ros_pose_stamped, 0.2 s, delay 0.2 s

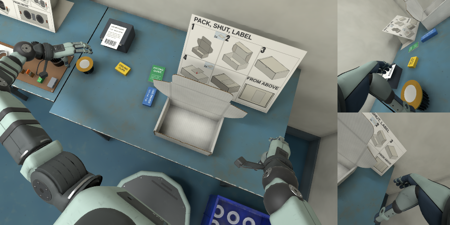R 450 -195 1068, 0 0 -100, 100 0 0, 81, tips 13 -10 103, 18 89 104, 3 90 105, -11 90 102. L 408 580 908, 27 -17 -95, -82 48 -32, 81, tips 13 19 99, 18 -97 99, 3 -98 100, -11 -98 97. Base. Camera 211 -21 1777, 24 18 -95, 58 -82 -1
right_pose: {position: {x: 0.4499, y: -0.1951, z: 1.0683}, orientation: {x: -0.707, y: -0.707, z: 0.001, w: 0.000}}
right_gripper: {position: 0.0806}
right_thumb: {thumb_x: 0.0125, thumb_y: -0.0103, thumb_z: 0.1033}
right_index: {index_x: 0.0178, index_y: 0.0890, index_z: 0.1043}
right_middle: {middle_x: 0.0033, middle_y: 0.0896, middle_z: 0.1053}
right_ring: {ring_x: -0.0106, ring_y: 0.0899, ring_z: 0.1022}
left_pose: {position: {x: 0.4080, y: 0.5798, z: 0.9079}, orientation: {x: -0.491, y: 0.856, z: -0.142, w: 0.076}}
left_gripper: {position: 0.0806}
left_thumb: {thumb_x: 0.0131, thumb_y: 0.0186, thumb_z: 0.0989}
left_index: {index_x: 0.0177, index_y: -0.0969, index_z: 0.0994}
left_middle: {middle_x: 0.0033, middle_y: -0.0981, middle_z: 0.1003}
left_ring: {ring_x: -0.0106, ring_y: -0.0980, ring_z: 0.0973}
base: {forward: 0.0000, left: 0.0000, turn_left: 0.000}

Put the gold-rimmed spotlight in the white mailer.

right_pose: {position: {x: 0.4499, y: -0.1951, z: 1.0683}, orientation: {x: -0.707, y: -0.707, z: 0.000, w: 0.000}}
left_pose: {position: {x: 0.4117, y: 0.5845, z: 0.9079}, orientation: {x: -0.502, y: 0.850, z: -0.141, w: 0.077}}
left_thumb: {thumb_x: 0.0130, thumb_y: 0.0188, thumb_z: 0.0988}
left_index: {index_x: 0.0177, index_y: -0.0970, index_z: 0.0989}
left_middle: {middle_x: 0.0033, middle_y: -0.0978, middle_z: 0.0999}
left_ring: {ring_x: -0.0106, ring_y: -0.0984, ring_z: 0.0977}
base: {forward: -0.0001, left: 0.0000, turn_left: 0.000}
